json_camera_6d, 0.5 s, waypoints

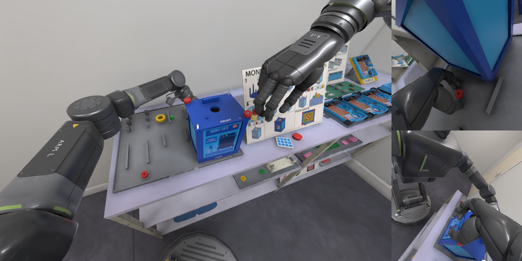R 173 -43 285, 3 68 73, -92 30 -24, 33, tips 14 23 124, 24 71 125, 6 71 125, -10 40 66, -22 39 59. L 15 -37 646, 3 69 73, -96 -18 21, 34, tips 15 -23 124, 23 -71 125, 7 -71 125, -10 -40 66, -21 -39 59. Base. Head 12 38. Camera 471, -3 -68 -73
{"right": {"position": [0.173, -0.043, 0.285], "rotation": [0.381, 0.671, -0.636, -0.924, 0.296, -0.242], "gripper": 0.033, "thumb": [0.014, 0.023, 0.124], "index": [0.024, 0.071, 0.125], "middle": [0.006, 0.071, 0.125], "ring": [-0.010, 0.040, 0.066], "little": [-0.022, 0.039, 0.059]}, "left": {"position": [0.015, -0.037, 0.646], "rotation": [-0.270, 0.706, -0.655, -0.962, -0.178, 0.205], "gripper": 0.034, "thumb": [0.015, -0.023, 0.124], "index": [0.023, -0.071, 0.125], "middle": [0.007, -0.071, 0.125], "ring": [-0.010, -0.040, 0.066], "little": [-0.021, -0.039, 0.059]}, "base": [0.000, 0.000, 0.000], "head": [0.202, 0.663]}

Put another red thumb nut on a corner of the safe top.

{"right": {"position": [0.173, -0.043, 0.284], "rotation": [0.381, 0.671, -0.636, -0.924, 0.296, -0.242], "gripper": 0.033, "thumb": [0.015, 0.023, 0.124], "index": [0.024, 0.071, 0.125], "middle": [0.006, 0.071, 0.125], "ring": [-0.010, 0.040, 0.066], "little": [-0.022, 0.039, 0.059]}, "left": {"position": [0.015, -0.037, 0.646], "rotation": [-0.269, 0.707, -0.654, -0.963, -0.177, 0.205], "gripper": 0.023, "thumb": [0.015, -0.029, 0.124], "index": [0.023, -0.067, 0.125], "middle": [0.007, -0.065, 0.125], "ring": [-0.010, -0.040, 0.065], "little": [-0.021, -0.040, 0.059]}, "base": [0.000, 0.000, 0.000], "head": [0.201, 0.663]}
